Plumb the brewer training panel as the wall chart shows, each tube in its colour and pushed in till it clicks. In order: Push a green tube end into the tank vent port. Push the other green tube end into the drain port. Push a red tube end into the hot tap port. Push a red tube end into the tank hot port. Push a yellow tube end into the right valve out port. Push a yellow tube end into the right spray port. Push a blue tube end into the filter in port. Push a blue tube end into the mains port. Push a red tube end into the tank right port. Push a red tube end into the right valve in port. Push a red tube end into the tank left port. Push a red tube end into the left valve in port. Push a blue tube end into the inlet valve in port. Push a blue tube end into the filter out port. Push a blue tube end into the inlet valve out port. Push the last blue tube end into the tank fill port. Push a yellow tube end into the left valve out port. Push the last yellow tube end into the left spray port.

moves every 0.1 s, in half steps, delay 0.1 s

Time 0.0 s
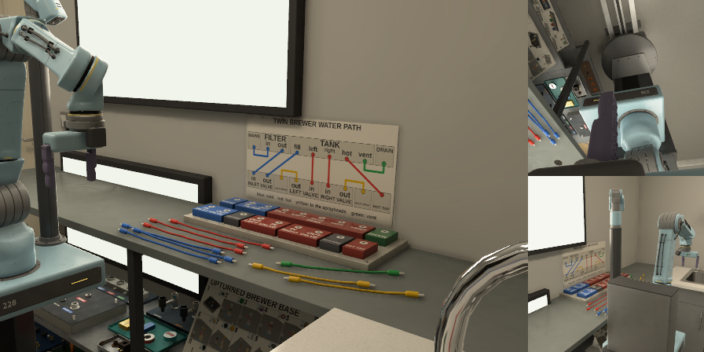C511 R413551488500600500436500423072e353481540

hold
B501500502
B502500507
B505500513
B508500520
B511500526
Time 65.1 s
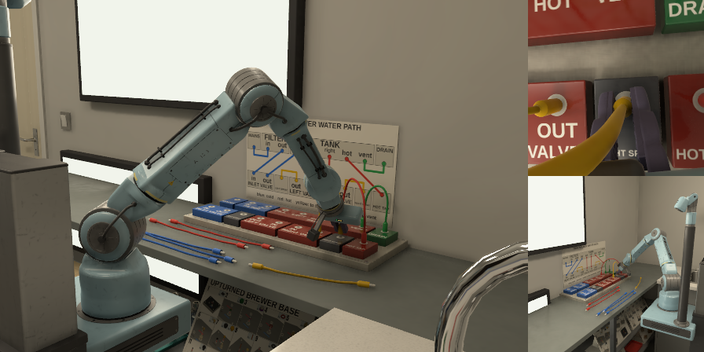C511 R552602580533577555586499448012e494510507

R500532500
R500534500
R500544500
R500548500
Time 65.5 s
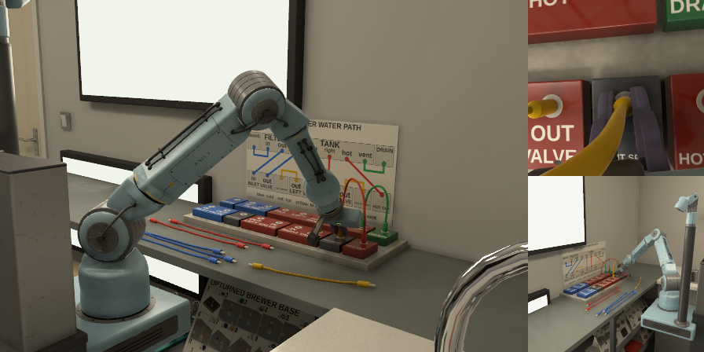C511 R552605580534576555586499448012e495512506

R498544499
R498542499
R498528499
R498514499
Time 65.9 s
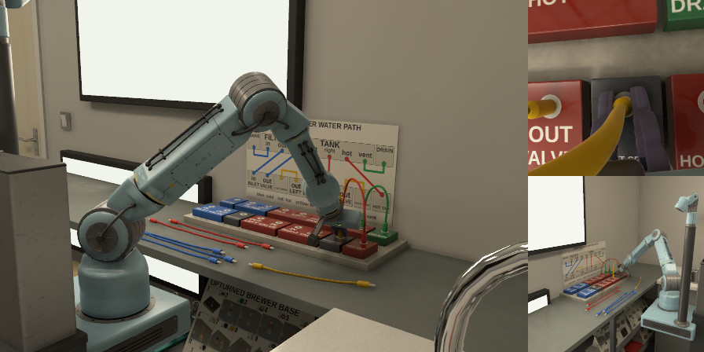C511 R552605580534576556586499449012e495512506

R498504499
R498498499
R498496499
hold
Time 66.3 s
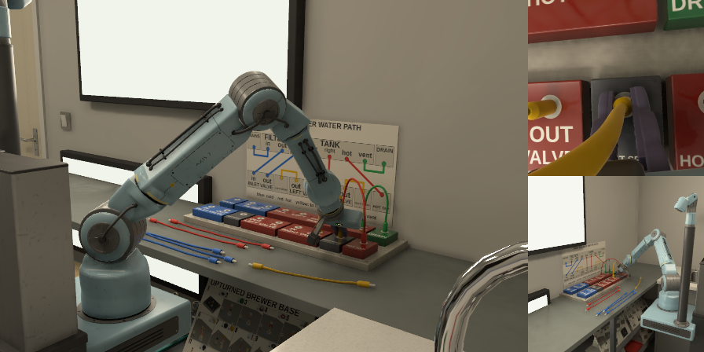C511 R552605580533577555586500448012e495511506

hold
R500500500500500500500
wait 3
R500500500500500500518
hold
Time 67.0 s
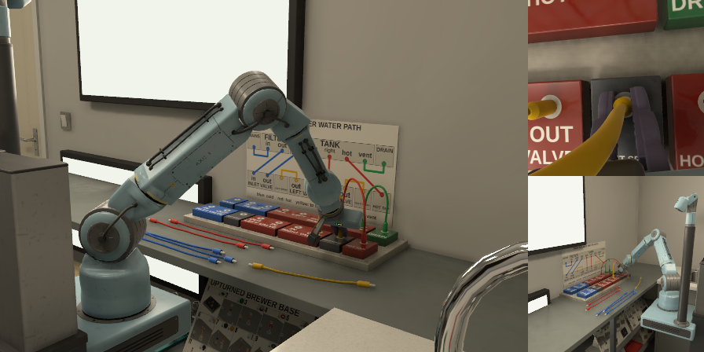C511 R552605580533577555586500448012e495511507

hold
hold
hold
hold
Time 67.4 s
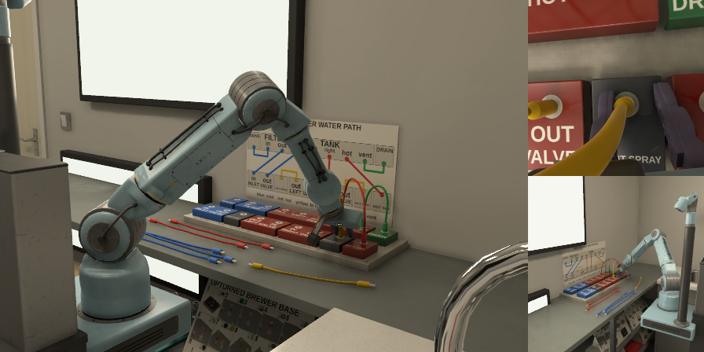C511 R552605580533577555586500449030e495511507

R494492495500500500497
R479476482498500499500
R455460469491496498500
R431452467474488496500
R414456471460480494500
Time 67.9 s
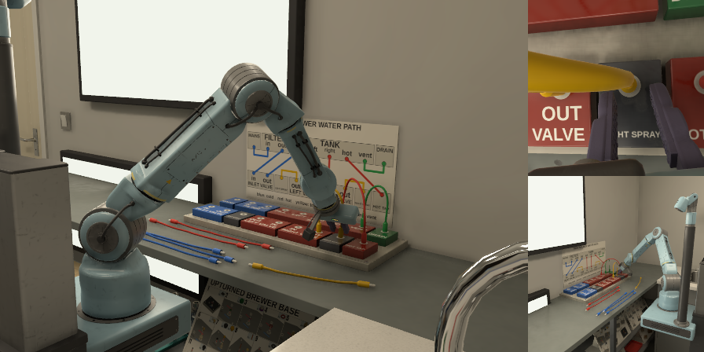C511 R545599575533579551587497450027e484501507

R408464481454474492500
R411476487451470492500e400448567
R416484493451470492500e413464557
R422488496454468492500e423474550
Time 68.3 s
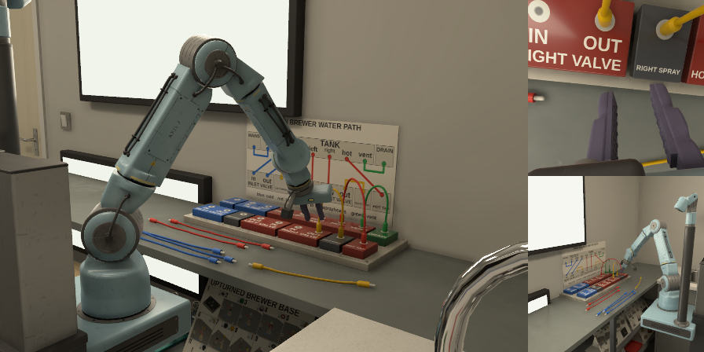C511 R526592571530591528594478473027e462489521

R425492498456466493500e434482543
R426496500456466493500e444486534
R425498501454464492500
R425498501454464492500
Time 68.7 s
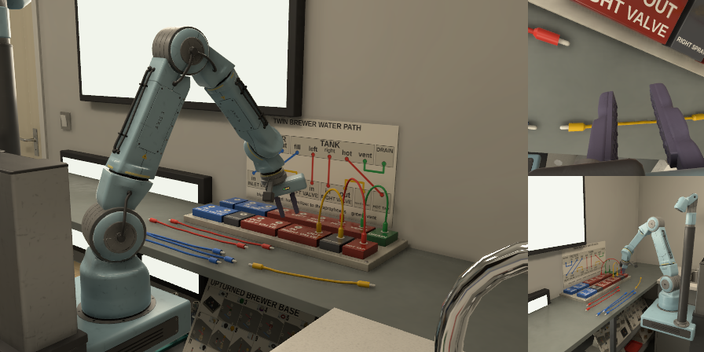C511 R510590571531595505595469505027e449486528

R428500501457464492500
R429504502457464492500
R428506504457466492500
R425510504457466492500
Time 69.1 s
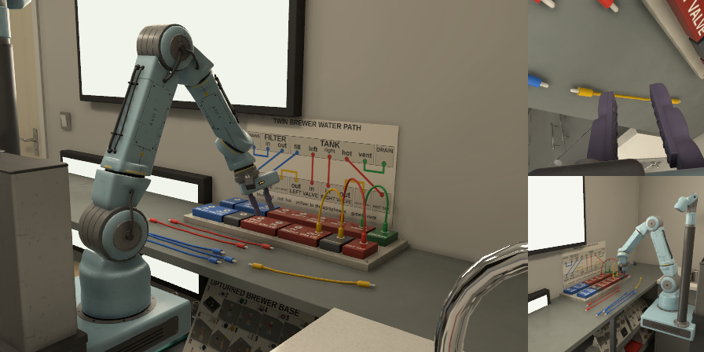C511 R494590571539591483586471541027e442485534

R424512503457468492500
R421518503455468491500
R414526505455470488500
R417536505458474487500
